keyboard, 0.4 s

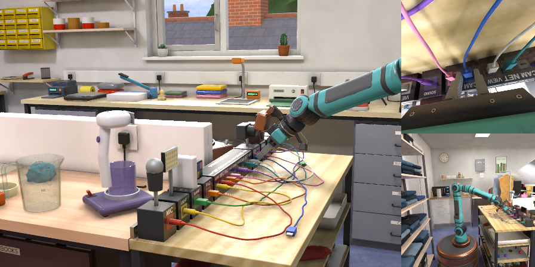R 203 419 1721, -63 73 27, -40 0 -92, 27. Base. Camera 471, 0 19 98, 100 3 0

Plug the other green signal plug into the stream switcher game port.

> d22 r29 s4 e11 z21
